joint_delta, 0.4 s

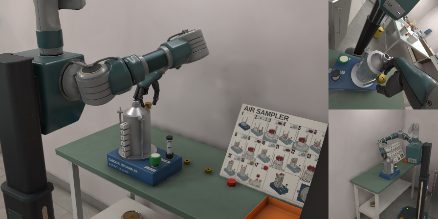R joints 106 28 -116 83 -37 83 71, 483 -47 259, 1 1 -100, -87 49 0, 38, tips 15 20 124, 24 73 125, 6 73 125, -10 40 65, -21 38 57. Torso joints 724. Base. Camera -692 -896 772, 78 51 -35, 55 -84 -1

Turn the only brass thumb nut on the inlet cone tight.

R484390524456362708158499t500500500i500500500m500501500r500500501l500501501 B500500500
